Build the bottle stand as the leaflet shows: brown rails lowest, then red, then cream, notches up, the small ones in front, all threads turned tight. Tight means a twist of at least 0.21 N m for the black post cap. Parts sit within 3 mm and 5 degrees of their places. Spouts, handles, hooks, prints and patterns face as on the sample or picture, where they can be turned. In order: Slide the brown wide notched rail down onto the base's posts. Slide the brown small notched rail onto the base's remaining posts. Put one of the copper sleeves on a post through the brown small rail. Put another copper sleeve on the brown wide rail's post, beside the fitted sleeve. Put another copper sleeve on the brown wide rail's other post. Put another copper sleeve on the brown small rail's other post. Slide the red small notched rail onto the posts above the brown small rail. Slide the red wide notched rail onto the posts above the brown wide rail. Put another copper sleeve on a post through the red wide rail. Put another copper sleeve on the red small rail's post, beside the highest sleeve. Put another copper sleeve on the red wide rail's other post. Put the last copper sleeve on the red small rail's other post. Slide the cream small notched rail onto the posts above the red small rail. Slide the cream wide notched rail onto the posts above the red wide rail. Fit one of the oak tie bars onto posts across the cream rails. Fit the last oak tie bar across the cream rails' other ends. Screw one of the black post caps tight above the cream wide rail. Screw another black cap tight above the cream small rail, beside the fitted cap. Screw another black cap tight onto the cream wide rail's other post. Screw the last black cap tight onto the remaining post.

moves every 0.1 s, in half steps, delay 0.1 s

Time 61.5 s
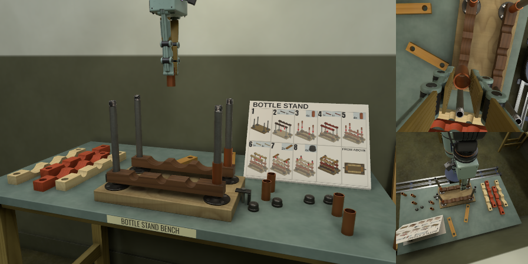C512 R475503498501600500472500404027e441351408

R397510520
R410510517
R428510513
R452510508
R474508506
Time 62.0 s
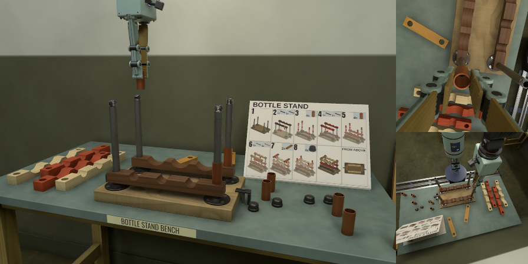C512 R450506503501600499472500404027e428351411

hold
R498502501
R500500500
hold
hold
hold
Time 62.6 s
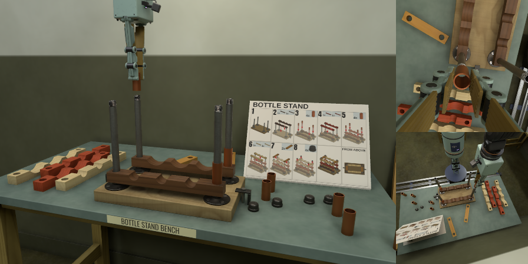C512 R448507503499600500472499404027e427351412

R500512500
R500524500
R500526500
R499518498
hold
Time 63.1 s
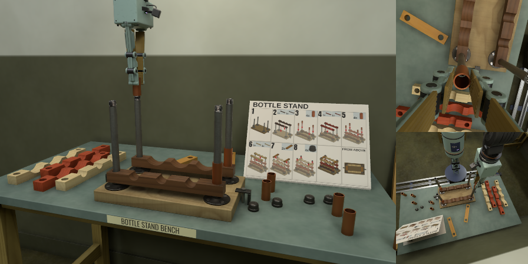C512 R448512503499600499472499404027e428353414

R500502500
hold
hold
R500512500
R500530500
R501558502
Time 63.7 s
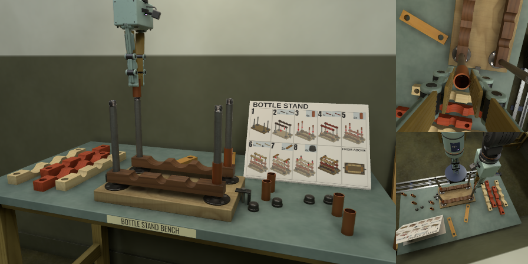C512 R448513503500600500472499404027e428353415

R500580500
R500594500
R500596500
R500596500
R500598500
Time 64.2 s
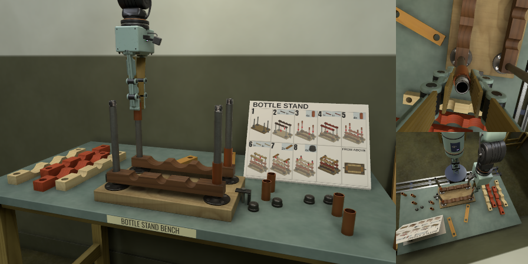C512 R448535503499600499472499404027e430364426

R499596498
R499588498
R500572500
R500556500
R500538500
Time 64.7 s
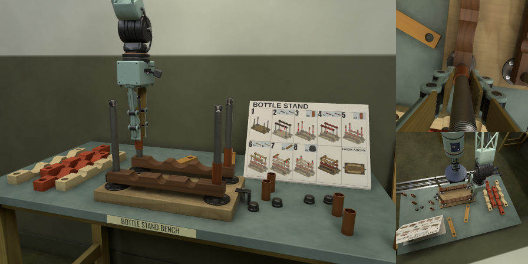C512 R448559503499600499472499404027e433379437

R500522500502500499516
R502508499
R500502500
hold
hold
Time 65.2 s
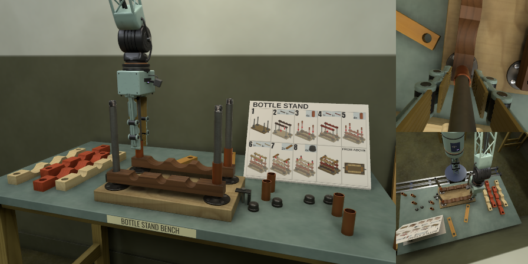C512 R448565503500600500472500404043e433382440

hold
R500482500
R500462500
R499434498
R500414500
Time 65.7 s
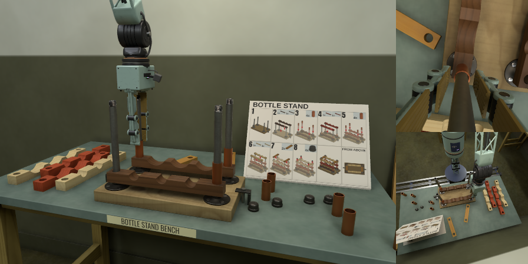C512 R448560503500600500472500404043e433380438

R500398500498500501500
R500392500
R501394502
R503398500
R507414499
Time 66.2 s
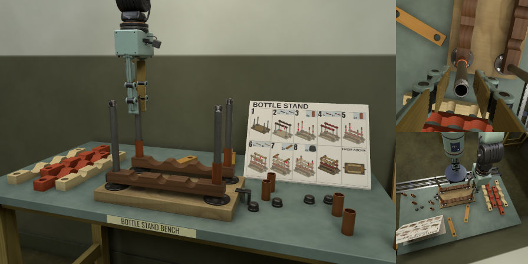C512 R448532503500600501472501404043e430363425

R519430497
R549448490
R581462485
R603478480
R607490479
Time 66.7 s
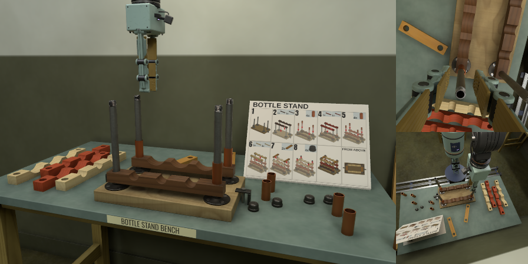C512 R464516500499600500472500404043e437355414

R609496477
R611496478
R611496478
R610494476
R609492478
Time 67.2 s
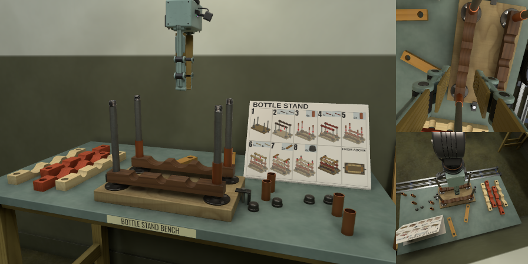C512 R491514494498600500472499404043e450357411

R610490479
R609490478
R607490479
R607506479
R604526479
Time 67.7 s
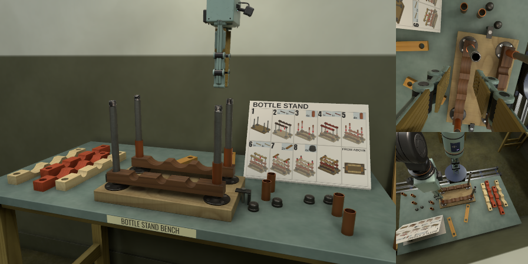C512 R524512488498600500472499404043e470363407

R597550479
R587564483
R578578485
R569586487
R561592489
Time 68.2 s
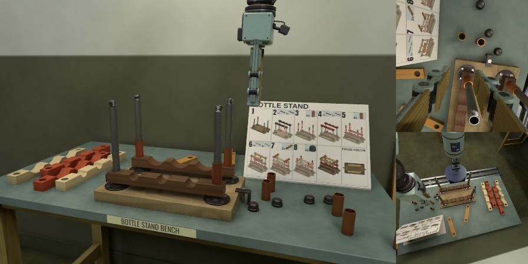C512 R545527483498600499472498404043e484374409

R552600491
R540606492
R532608494
R523608496503500495500
R516606497
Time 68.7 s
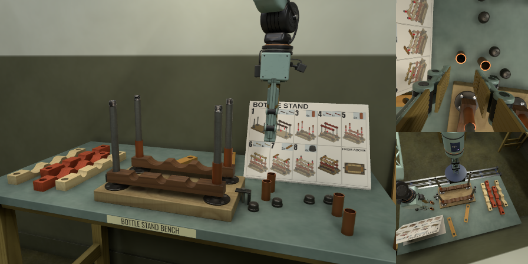C512 R558555481498600499472498404043e497393414

R507594499
R504576502
R501554502
R500536500
R497516500
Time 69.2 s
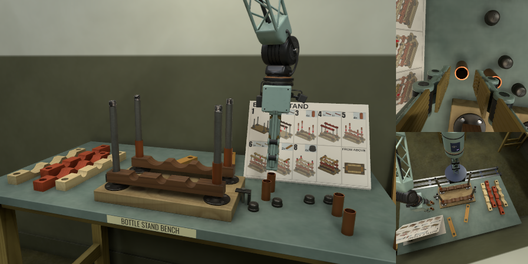C512 R560576480499600500472499404043e503408419

hold
hold
R500500500
R500504500
R500512500
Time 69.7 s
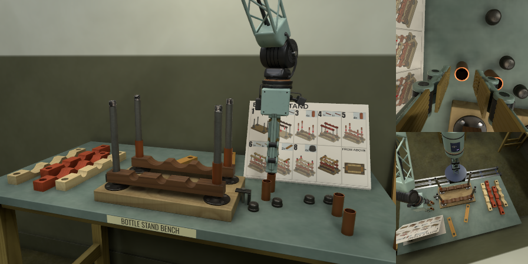C512 R560577480500600500472500404043e503408419

R500522500
R501534502
R501540502
R500532500
R499520498500500500474
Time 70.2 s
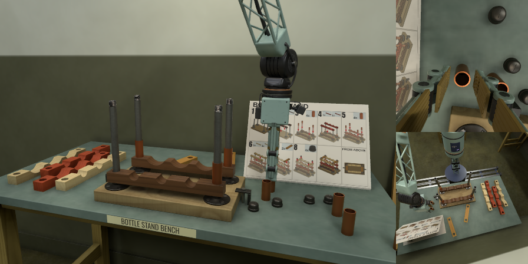C512 R560585480500600500472500404043e505414421

R500508500
R500504500
hold
R500500500
hold
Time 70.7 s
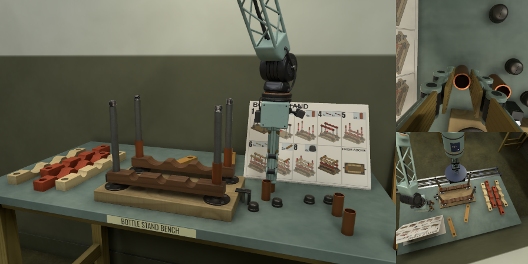C512 R560587480500600500472500404027e505416421

hold
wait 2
R500484500
R500464500
R499432498
R497410500
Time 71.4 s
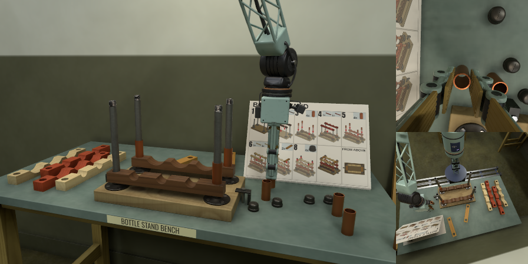C512 R559581480500600500472500404027e504413420

R496392501
R492388499
R486388499
R482388500
R477390498
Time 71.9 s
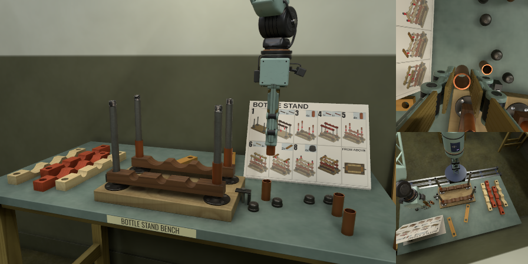C512 R557552480501600501472501404027e497393414

R472392497
R467392498
R465392498
R458396496
R448402494
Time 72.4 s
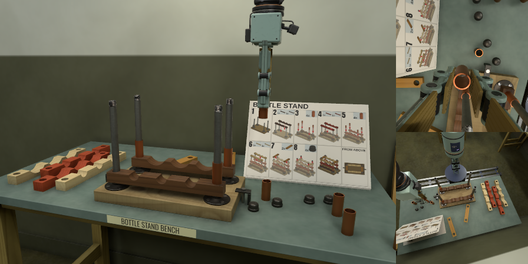C512 R549523479501600501472501404027e486373406

R435416494
R421434493
R407458491
R395476489
R389488488
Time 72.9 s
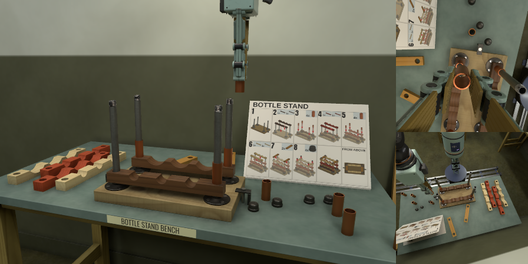C512 R525505477501600501472501404027e467354397

R386494488
R386498488
R387498489
R387500489
R386500488
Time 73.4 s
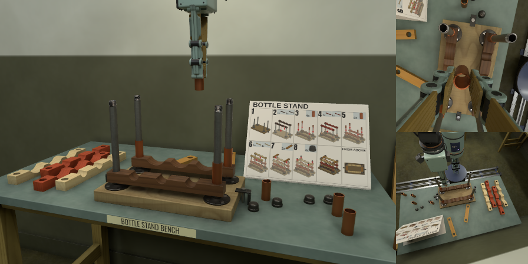C512 R494504473502600500472501404027e449344394

R386502488
R388502487
R389504488
R386504488
R386506488
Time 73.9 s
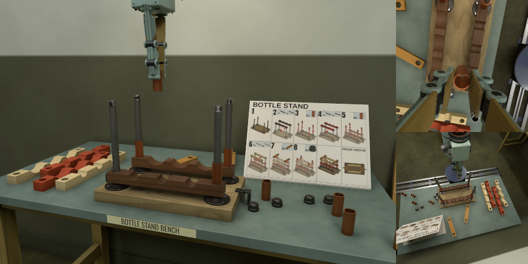C512 R464505470502600500472501404027e433337391

R390506490
R401506491
R416506492
R440508493
R463508497
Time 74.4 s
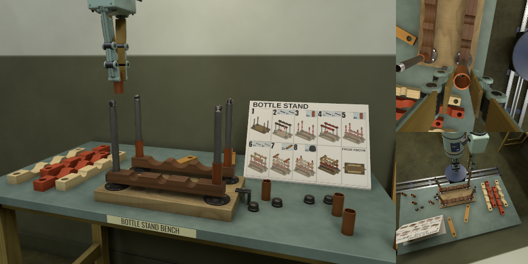C512 R440507467502600500472500404027e421335390

R484506500
R497502500
hold
hold
R498514501
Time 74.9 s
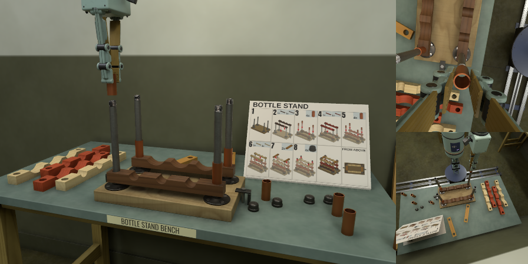C512 R438507467500600500472500404027e421335390

R498526501499500498500
R500526500
R500516497
hold
R500502500
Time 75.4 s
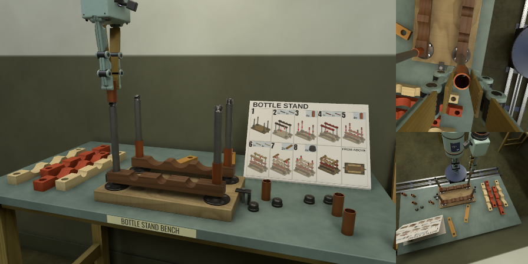C512 R438512467500600499472499404027e421337394

hold
hold
R500514500
R500532500
R501558502
R500576500
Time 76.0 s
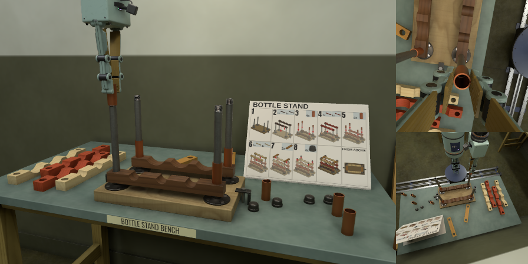C512 R438516467500600499472499404027e422339396

R500592500
R500598500
R500600500
R500598500503500500500
R500592500
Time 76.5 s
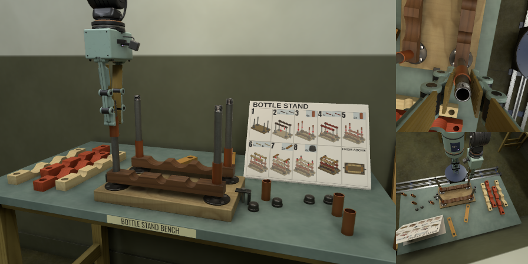C512 R438541467500600498472498404027e426352414

R500586500
R499572498
R499558498
R500536500
R500522500500500500516
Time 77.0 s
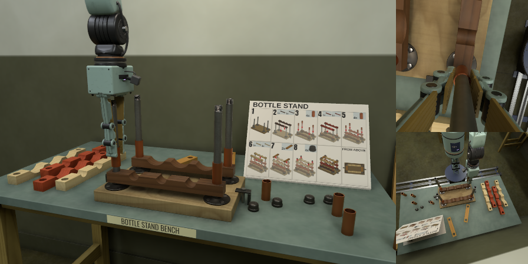C512 R438563467500600499472499404027e429367428

R500508500500500500500
R500502500
hold
hold
hold
R500484500
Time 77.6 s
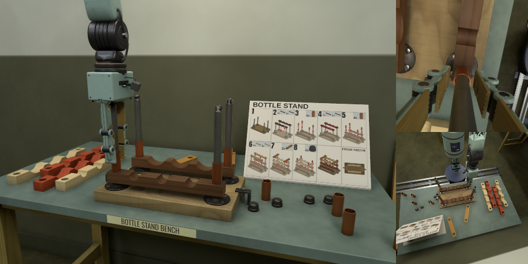C512 R438565467500600500472500404043e429369430

R500464500
R499434498
R500416500
R500400500
R501394502
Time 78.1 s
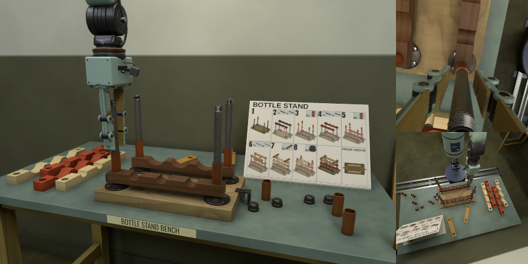C512 R438553467500600500472500404043e427360422

R500390500
R500392500
R495400507498496501500
R488412517498490501500
R474432537497480500500
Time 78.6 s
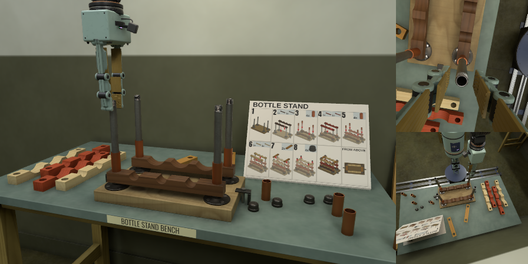C512 R437521468500600501474501403043e422340399

R459452554497470500500
R450472565497464500500
R448486566498462501500
R448506569501462502500
R448524572501462502500
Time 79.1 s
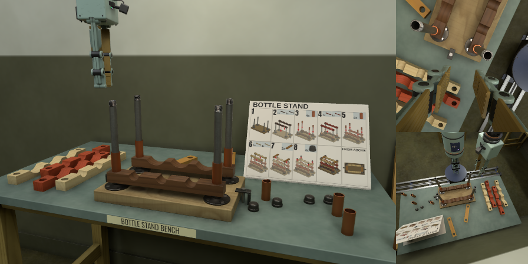C512 R427511481500600499500499400043e415341402

R447544570501462502500
R445558572504462502500
R445568569504464502500
R448574566504466502500
R451580564504470502500
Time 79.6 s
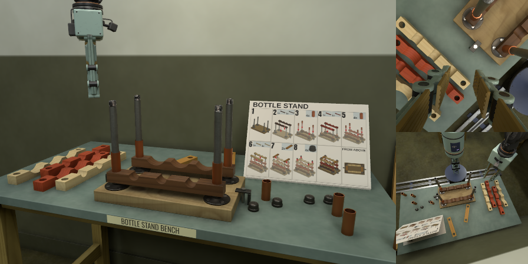C512 R412523500501600498535498406043e408355419

R453584560504472502500
R455586558504472502500
R456588560504472502500
R456588557506472501500
R458588556507474502500
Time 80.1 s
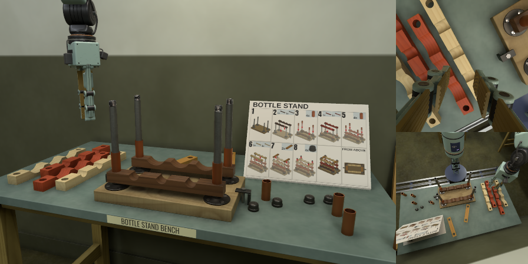C512 R399548518501600497562497421043e399379441

R456588557505472503500
R458586559504472502500
R453584560506470501500
R452580558506468501500
R456568557504468502500
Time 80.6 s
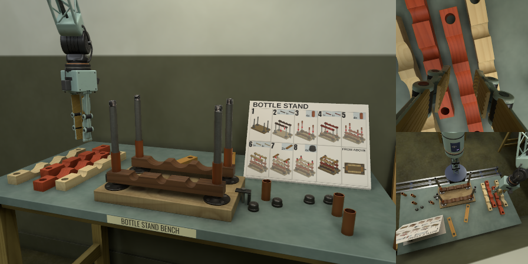C512 R388568532501600497579498439043e393398453

R459554554505468503500
R466536544507472502500
R474524535507476502500
R485520523504484502500
R492520512504492502500
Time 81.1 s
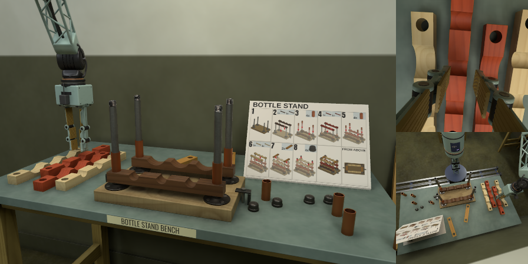C512 R378581545500600498593499463043e387416460

R497512505
hold
R500500500
R500500500500500500500
R500500500
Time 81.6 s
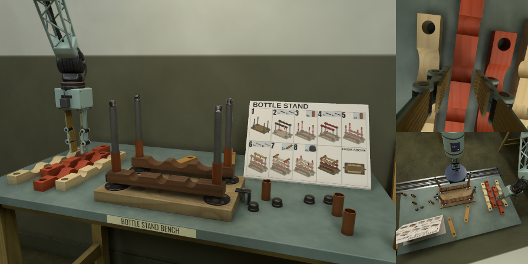C512 R377584546500600500594500466043e386418461

hold
R500502500
R500514500
R500526500
R500540500
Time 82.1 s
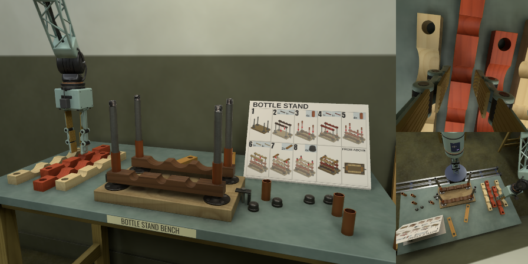C512 R377585546500600500594500466043e386419462

R500544500
R500536500
R500522500502500499486
R500508500
R500504500
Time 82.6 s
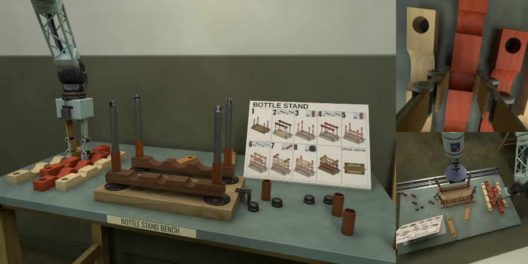C512 R377594546500600499594500466043e386426464

R500502500
hold
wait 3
R500488500
R500470500
R502446499
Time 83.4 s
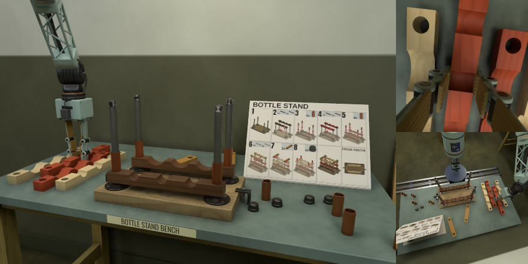C512 R377593546500600500594500466040e385426464

R506430495498502501500
R522422479498506501500
R539416465498508501500
R550416456498512501500
R554416453496516501500
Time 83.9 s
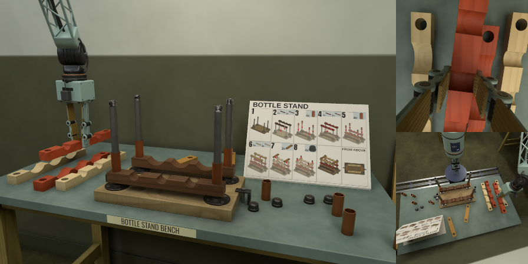C512 R384571540499600502592501460040e391403455

R551414452494518499500
R553410454496518498500
R551410455496520498500
R550410456496522498500
R548410458494524499500
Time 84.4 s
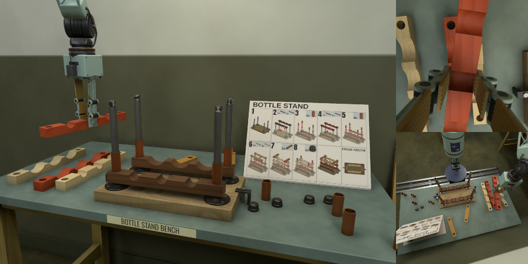C512 R396550528499600502584502446040e398384445

R548408458494524499500
R550410456496526498500
R553412454496528498500
R556418448497530500500
R562426443497530500500
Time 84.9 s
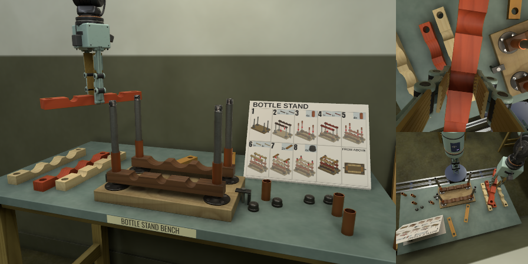C512 R410526516500600501568501427040e406364429

R568438438497532500500
R573448434494534499500
R578460431494536499500
R579470429496536498500
R582480427496536498500
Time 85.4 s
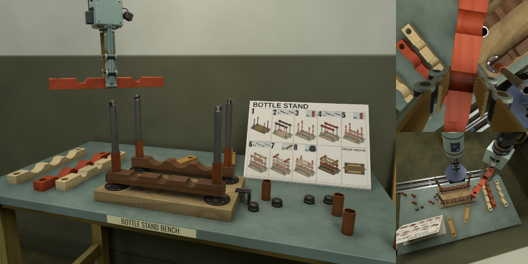C512 R431511496499600501538501408040e418347409

R584488425496536498500
R584494425496536498500
R584500425496536498500
R584504425496536498500
R584508425496536498500
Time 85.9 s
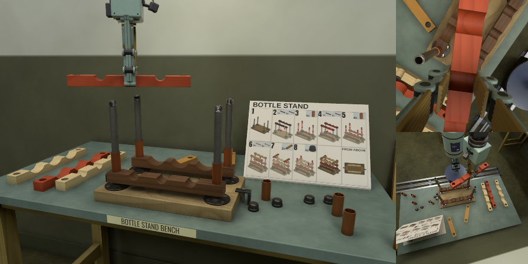C512 R453510476499600500505501400040e430341397

R582508427497536497500
R579510429497534497500
R570512437497530497500
R556514448496524498500
R536514468496516498500
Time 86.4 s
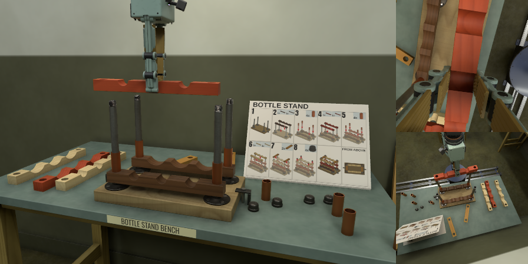C512 R473513458499600500475500403040e441338389

R521512485497508497500
R508508494
hold
hold
hold
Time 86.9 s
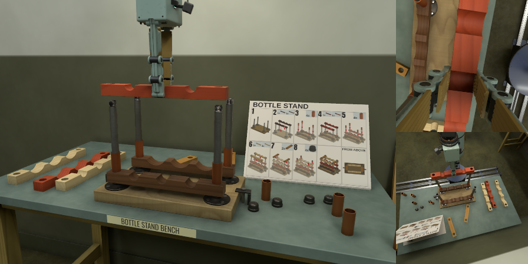C512 R475515456500600499472499404040e442339390

R500512500
R500524500
R501526502
R500516500
R500506500
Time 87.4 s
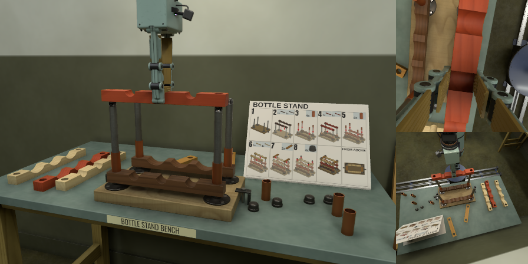C512 R475520456500600499472499404040e444341392

hold
hold
R500510500
R500526500
R500552500
